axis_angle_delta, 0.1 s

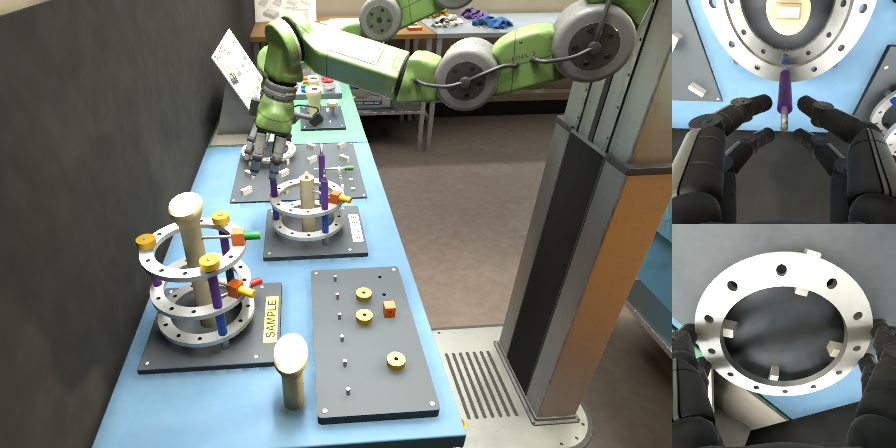R 624 -403 11, 12 -7 -99, 50 87 0, 126, tips 18 -84 142, 18 84 141, -18 83 142, -18 -83 142. L 604 -2 150, 26 -1 -96, 0 100 -1, 23, tips 18 20 146, 18 -19 147, -18 -17 146, -18 17 146. Base. Camera 524 857 564, -6 -84 -54, -100 8 0

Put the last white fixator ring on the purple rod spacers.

right position: 0.0 0.1 -0.1; rotation: 0.92 0.37 0.09 0.1; thumb: 0.0 1.0 0.4; index: 0.0 -1.5 0.6; middle: 0.0 -1.3 0.5; ring: 0.0 1.4 0.6
left position: 0.0 0.0 0.2; gripper: 2.3; thumb: 0.0 -0.1 0.1; index: 0.0 -0.1 0.0; middle: 0.0 -0.2 0.0; ring: 0.0 0.2 0.0
base: 0.0 0.0 0.0
